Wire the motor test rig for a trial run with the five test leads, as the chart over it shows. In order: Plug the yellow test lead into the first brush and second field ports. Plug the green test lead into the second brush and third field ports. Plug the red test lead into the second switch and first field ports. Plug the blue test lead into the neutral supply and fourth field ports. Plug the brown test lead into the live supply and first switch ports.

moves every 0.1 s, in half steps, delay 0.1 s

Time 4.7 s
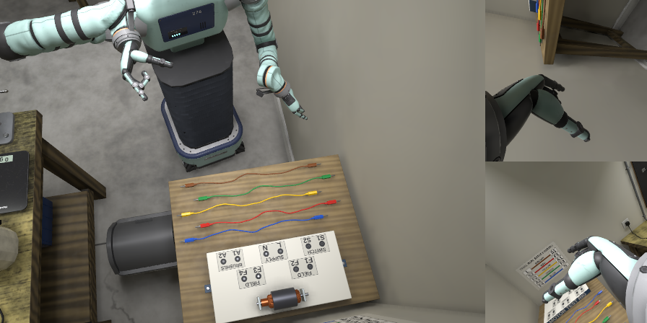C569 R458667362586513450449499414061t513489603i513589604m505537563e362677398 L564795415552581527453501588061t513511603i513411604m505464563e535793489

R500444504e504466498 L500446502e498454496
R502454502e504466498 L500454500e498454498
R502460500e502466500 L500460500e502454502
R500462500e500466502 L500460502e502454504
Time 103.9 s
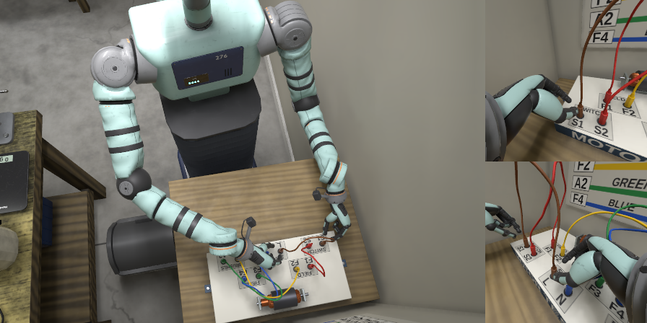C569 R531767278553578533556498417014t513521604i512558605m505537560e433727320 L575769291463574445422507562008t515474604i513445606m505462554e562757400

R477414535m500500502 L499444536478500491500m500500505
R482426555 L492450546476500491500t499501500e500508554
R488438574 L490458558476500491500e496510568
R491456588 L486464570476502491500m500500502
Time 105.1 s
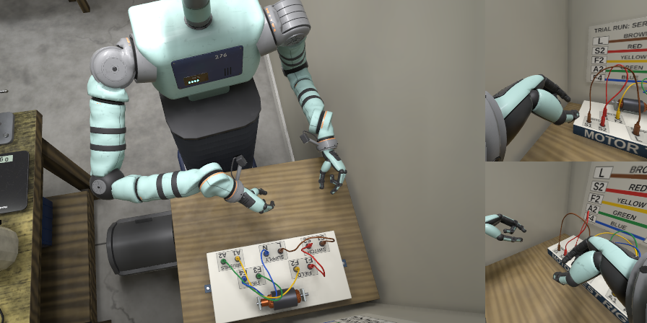C569 R526745313553578533556498417013t513522604i513557605m506537562e416726319 L571750322472555421425538554012t513478604i513443606m506463562e555760437

hold
L498496502
hold
hold
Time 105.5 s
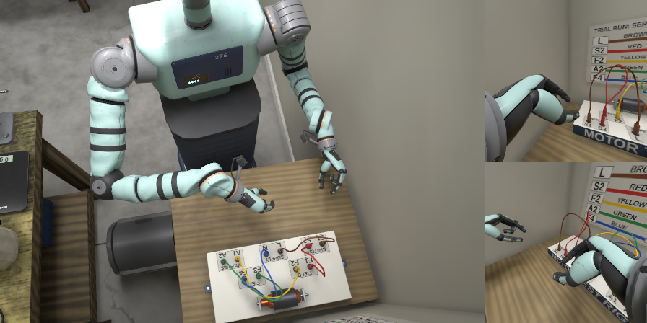C569 R526745313553578534556498417013t513522604i513557605m506537562e416726319 L571750322472555422425538554012t513478604i513443606m506463562e555760438

hold
hold
hold
hold
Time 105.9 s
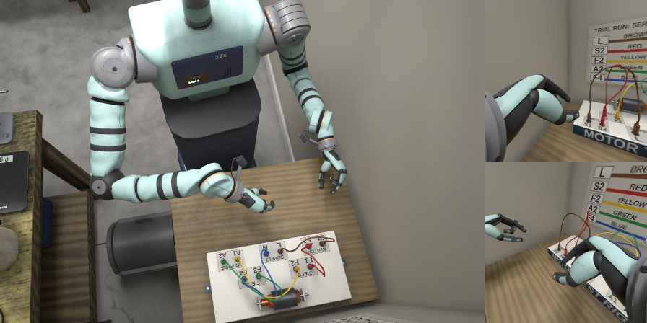C569 R526745313553578534556498417013t513522604i513557605m506537562e416725319 L571750322472555422425538554012t513478604i513443606m506463562e555760438

done
